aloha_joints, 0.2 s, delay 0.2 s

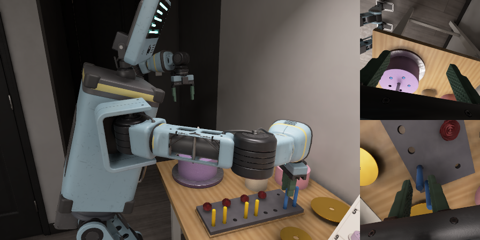R joints 110 51 -101 84 92 -81 -132, 543 -354 959, 0 0 -100, 27 96 0, 26. L joints 134 63 -95 114 114 -95 -37, 406 284 1155, 0 -15 -99, 100 0 0, 90. Torso joints 472. Base. Camera -67 -913 1478, 33 88 -33, 93 -36 -1
[2.338, 1.098, -1.658, 1.983, 1.987, -1.655, -0.647, 0.82, 1.923, 0.890, -1.768, 1.464, 1.613, -1.409, -2.300, 0.23, 0.472, 0.000, 0.000, 0.000]

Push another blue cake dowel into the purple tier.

[2.338, 1.098, -1.658, 1.983, 1.987, -1.654, -0.648, 0.82, 1.922, 0.890, -1.767, 1.464, 1.612, -1.409, -2.300, 0.19, 0.472, 0.000, 0.000, 0.000]
